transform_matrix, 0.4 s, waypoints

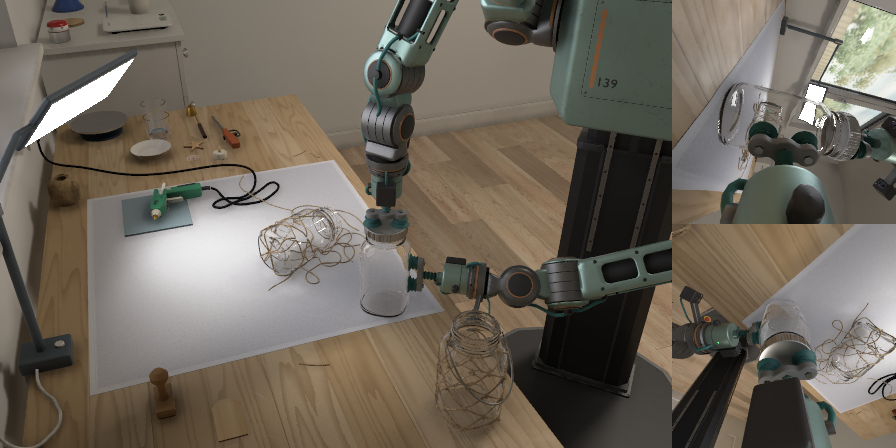R 440 -345 175, 0 0 -100, 37 -93 0, 0. L 430 -302 78, 23 -97 0, -1 0 100, 0. Camera 1340 39 777, -75 -40 -52, -46 89 -2
right matrix: 0.929 0.369 0.005 0.440 0.369 -0.929 0.004 -0.345 0.006 -0.002 -1.000 0.175; gripper: 0.000
left matrix: 0.973 -0.010 0.231 0.430 0.231 0.001 -0.973 -0.302 0.009 1.000 0.004 0.078; gripper: 0.000

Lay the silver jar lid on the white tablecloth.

right matrix: 0.301 0.954 -0.002 0.440 0.954 -0.301 0.008 -0.345 0.007 -0.005 -1.000 0.178
left matrix: 0.973 0.002 0.232 0.431 0.232 0.003 -0.973 -0.301 -0.003 1.000 0.003 0.077
